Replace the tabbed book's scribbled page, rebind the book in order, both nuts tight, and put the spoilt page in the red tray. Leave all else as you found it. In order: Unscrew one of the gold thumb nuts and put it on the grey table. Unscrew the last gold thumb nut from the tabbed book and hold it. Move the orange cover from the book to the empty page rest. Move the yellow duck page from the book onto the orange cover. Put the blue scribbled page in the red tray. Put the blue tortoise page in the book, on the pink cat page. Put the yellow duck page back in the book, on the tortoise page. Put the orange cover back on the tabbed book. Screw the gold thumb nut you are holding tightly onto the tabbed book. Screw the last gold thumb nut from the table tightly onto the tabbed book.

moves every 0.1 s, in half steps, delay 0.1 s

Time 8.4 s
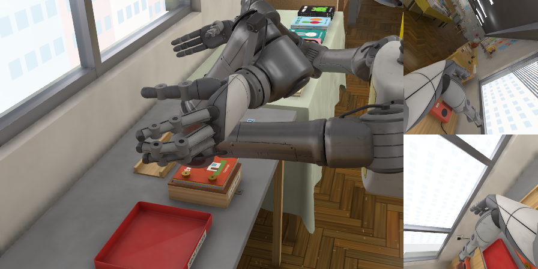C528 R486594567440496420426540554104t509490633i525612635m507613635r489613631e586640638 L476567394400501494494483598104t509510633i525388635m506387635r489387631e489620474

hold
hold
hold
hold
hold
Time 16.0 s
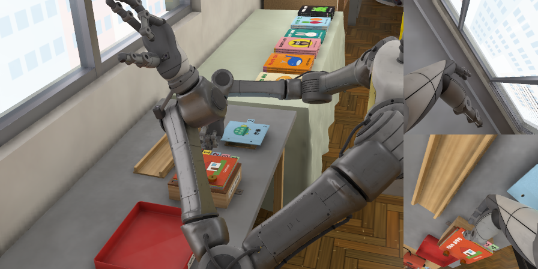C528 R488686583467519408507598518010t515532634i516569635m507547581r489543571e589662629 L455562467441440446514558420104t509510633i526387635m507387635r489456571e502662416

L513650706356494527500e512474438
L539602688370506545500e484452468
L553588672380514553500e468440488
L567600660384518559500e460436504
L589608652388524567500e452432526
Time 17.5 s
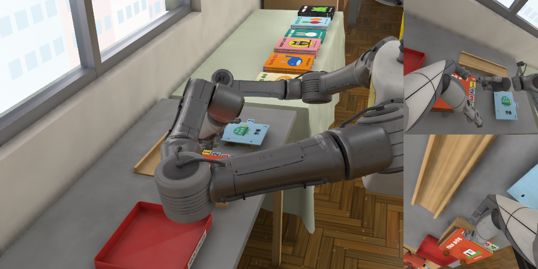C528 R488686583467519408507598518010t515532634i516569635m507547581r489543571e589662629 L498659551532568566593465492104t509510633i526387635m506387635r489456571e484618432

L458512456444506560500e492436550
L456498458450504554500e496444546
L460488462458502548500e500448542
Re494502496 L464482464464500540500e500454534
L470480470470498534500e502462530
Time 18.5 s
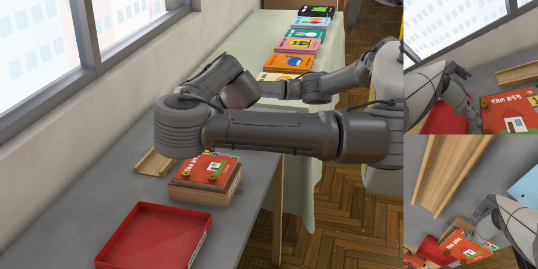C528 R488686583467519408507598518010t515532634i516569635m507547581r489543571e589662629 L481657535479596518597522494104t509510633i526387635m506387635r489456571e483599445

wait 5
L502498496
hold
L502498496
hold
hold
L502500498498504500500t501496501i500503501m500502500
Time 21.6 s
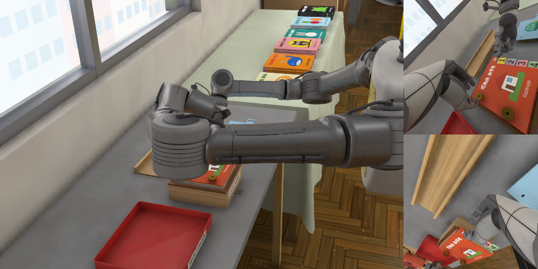C528 R488686583467519408507598518010t515532634i516569635m507547581r489543571e589662629 L476672537499600501558501418032t515473634i525425636m506425636r489457572e484601431

hold
hold
R498498490496500502500 L502508498
R494500482490500504500 L502518500498500498500
R492500472486500504500 L502530500
R490500466484500506500t500502500i500499500 L500534500
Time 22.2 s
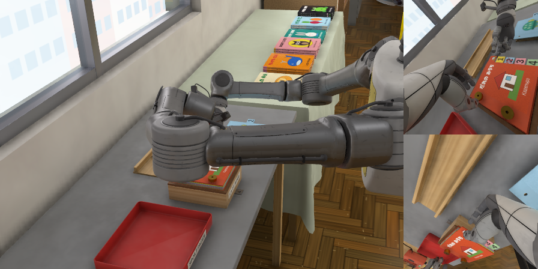C528 R487686581467515407505599514010t515532634i516569635m507547581r489543571e589665627 L476675537500600500556499417033t515474634i525425635m506425636r489456572e483603432

R490500468484500506500t501506500i500496500 L500532498
R494500476488500504500 L502526498
R498498488494500502500t501505500i501496500 L502518498
Rt501505500i501495500 L502510498
Rt501504500
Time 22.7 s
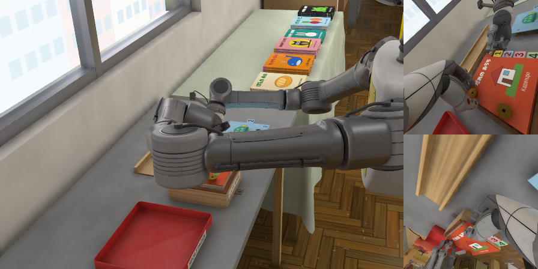C528 R485686575467505406502600504002t516538634i517565635m507547580r489543571e588669624 L476682537501600499556499417033t515474634i525425635m506425636r489456572e483607432

Rt501505500i500496500
Rt501505500i500495500 Lm501499500
Ri500497500
Rt501509496i502490496m500500499r500500499
Rt503523489i505476488m500500497r500500497 Lm500499500
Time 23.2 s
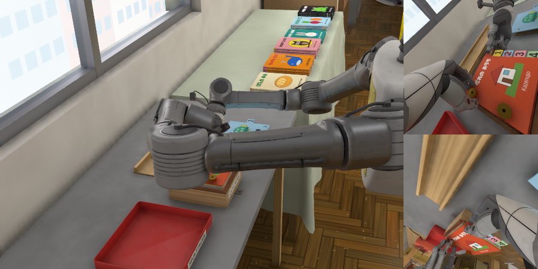C528 R485686575467504406502600504000t517544635i517560636m507547580r489543571e588669624 L476682537500600500556500417032t515474634i525425635m507425635r489456572e483607432

Rt505535480i508465479m500500496
Rt505536480i508465479r500500497
Rt505535480i508465478m500500497r500500497
Rt504535480m500500497r500500497
Rt504535480m500500497r500500497 Lt500499500i500501500m500501500
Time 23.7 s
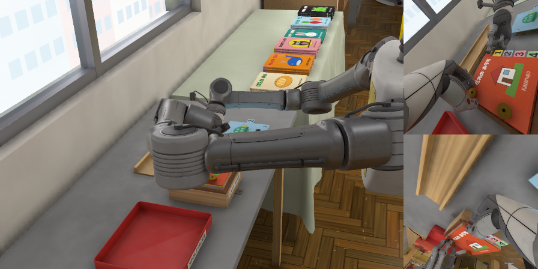C528 R485686575467504406502600504000t518546633i518558635m507547576r489543567e588669624 L476682537500600500556500417033t515474634i526425635m507425635r489456572e483607432

Rt504535481m500500497r500501497 L502498498t501496500i500505500m500505500
Rt504535481m500500497r500501497 L502496500
Rt504535480m500500497r500501497 Lt501496500i500505500m500505500
Rt504535480m500500497 L502496500t501497500i500505500m500505500
Rt504535480m500500497r500501498 Lt501497500i500505500
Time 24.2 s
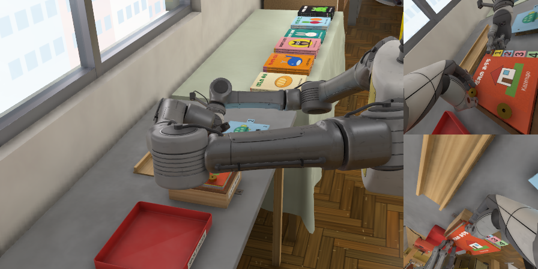C528 R485686575467505406502600504000t518546633i518558635m507547571r489544562e588669624 L476682537500600500556499417024t515470634i526430635m507430635r489456572e483607432

Rt504535480m500501497 Lt500501500i500501500m500501500
Rt504535481r500502499 Lt500496499i500501499m500501499r500500499
Rt504535481m500501499 Lt501489497i499503498m500504497r500500497
Rt504535480 L502498498500494500500t501483496i499507498m499507497
Rt504535480 L502498498500466500500t501485495r500500497
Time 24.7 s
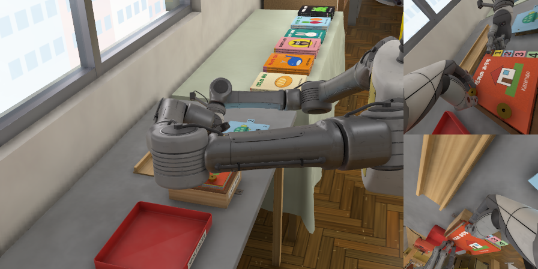C528 R485686575467505406502600504000t518546633i518558635m507548568r489547560e588669624 L476682537500600499557499418018t516467634i525434634m507433634r489456570e483607432

Rt504535480 L502498498500434500500t501486496m499508498r500500497
Rt504535481 L502498500500404500500t501486496i499507498m500509497r500500497
Rt504535481 L502498500498384502500t501486496r500500497
Rt504535480 L502498500498374502500t501485496r500500497
Rt504535480 L502498500498372502500t501485496m500508497r500499497
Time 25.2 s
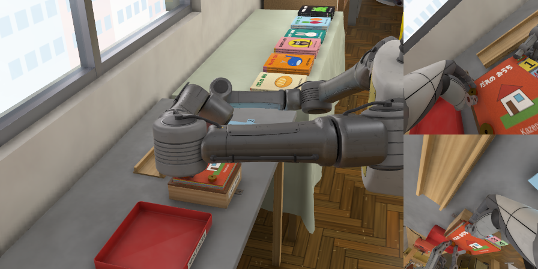C528 R485686575467505406502600504000t518546633i518558635m507549568r489547560e588669624 L476682537501600500597499476016t516467634i526435635m507434635r490456565e483608445

Rt504535480 L502498498496372502500t501485495r500499497e517510618
Rt504535481e496502498 L504498498496372500500t501484495r500499497e527474624
Rt504535481e496500498 L504498498496372500500t501484495e535448618
Rt504535480 L504498496496372502500t500485496r500499498e539448606
Rt504535480 L502498496498372502500t500485496r499498499e541458596
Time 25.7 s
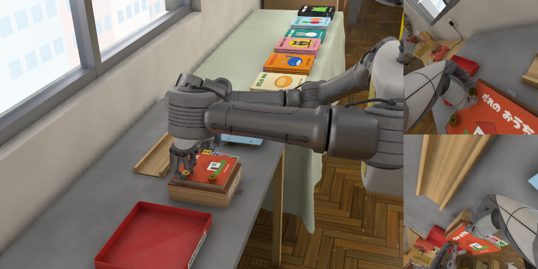C528 R485686575467504406502600504000t518546633i518558635m507549568r489547560e588669624 L476682537501600500563499577016t516466634i526435635m507433635r489455561e488605473

Rt504535480 L500498498498374500500t500485496e534484570
Rt504535481 L500498498500374500500t500485495e520520546
Rt504535481 L500498498500374500500t500485495
R500498496t504535480 L500498496500374500500t500485495e494554494
Rt504535480 L500498496502374500500t500485496
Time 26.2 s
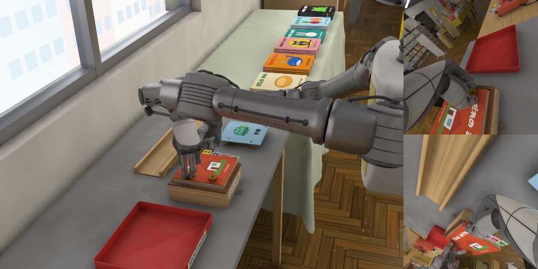C528 R485686575467504406502600504000t518546633i518558635m507549568r489547560e588669624 L476682537500600499448501585016t516466634i526435635m507433635r488453560e493606487

Rt504535481 L500498496502374500500t500485496
Rt504535481 L502498496502374500500t500486496i498507498
Rt504535481 L502500496502374500500t500485496
Rt504535480 L502500496502374500500t500485496
Rt504535480 L502498496502374500500t500485496
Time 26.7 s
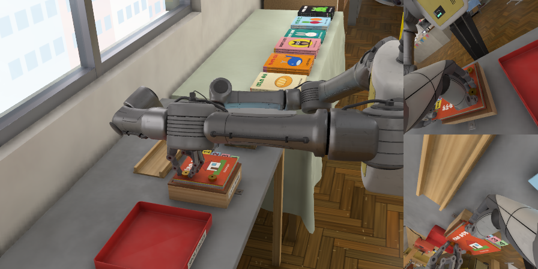C528 R485686575467505406502600504000t518546633i518558635m507549568r489547560e588669624 L476682537499600498400499491016t516467634i526435635m507434635r488453560e485612465

Rt504535481 L502500496502374500500t500485495
Rt504535481 L502500496504374500500t500485495
Rt504535481 L502498496504376500500t500489497i499505499m500506498
Rt504535480 L502498496504390500500t500496499i500502499m500502499
Rt504535480 L502498498504410502500t500501500i500499500m500499500
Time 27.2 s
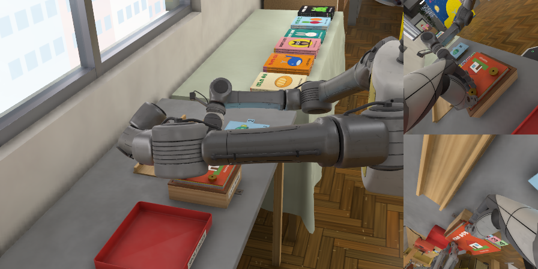C528 R485686575467504406502600504000t518546633i518558635m507549568r489547560e588669624 L476682537501600498453498412017t516467634i525435635m507433635r488453560e483608440

Rt504535480 L502498498504446502500
Rt504535481 Li500499500m500499500
Rt504535481 Lt500501500i500499500m500499500
Rt504535480 Lt500503500i500497500m500497500
Rt504535480 Lt499506500i500492500m500493500r500501503
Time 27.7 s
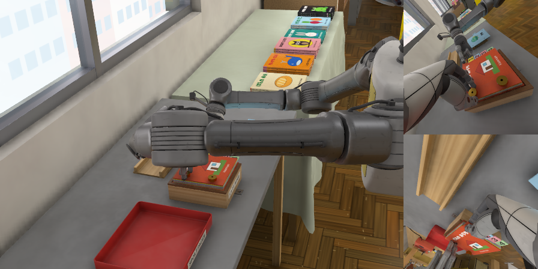C528 R485686575467504406502600504000t518546633i518558635m507549568r489547560e588669624 L476682537501600500484500401021t515469634i526433635m507431635r488453560e484599434

Rt504535480 L502498498500522500500t499505500m500494500r501503506
Rt504535481 L502498498500558500500t500502500r501503507
Rt504535481 L502500500500592500500r500502507
Rt504535480i508465478 L502500500500614500500
Rt504535480 L502498502500624500500r500500503
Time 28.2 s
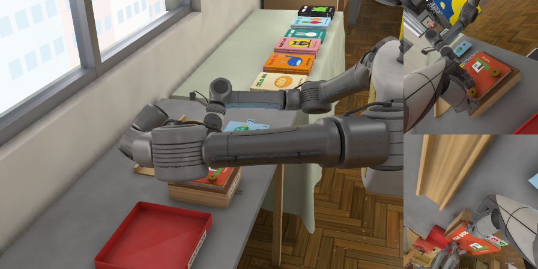C528 R484686575467505406502600504000t518546633i518558635m507549568r489547560e588669624 L476682537500600500433500426032t515474634i526425635m507425635r489457569e483611442

Rt504535480 L502496502500626500500r500500502
Rt504535481 L504494502500628500500
Rt504535480 L504496500498628500500
Rt504535480 L504496500498628502500
Rt504535480 L502496498498626502500
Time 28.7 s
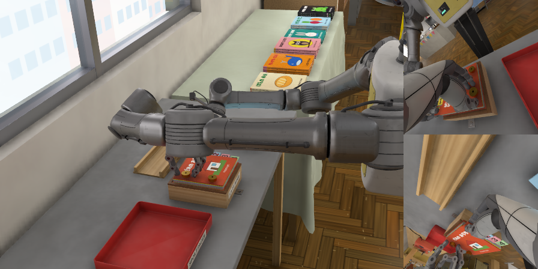C528 R484686575467504406502600504000t518546633i518558635m507549568r489547560e588669624 L476682538501600502404500528032t515474634i526425635m507425635r489457571e488613474

Rt504535480 L502494496498626502500
Rt504535480 L502494498496626502500
Rt504535480 L502496498498622504500
Rt504535480 L502496496498612504500
Rt504535480 L500496496498582502500
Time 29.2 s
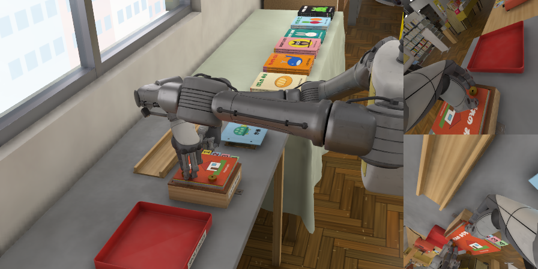C528 R485686575467504406502600504000t518546633i518558635m507549568r489547560e588669624 L476682538501600501469499595032t515474634i526425635m507425635r489457571e493606487

Rt504535480 L500496496498540502500
Rt504535480
Rt504535480
Rt504535480 L502498498500500500500
Rt504535480
Rt504535480
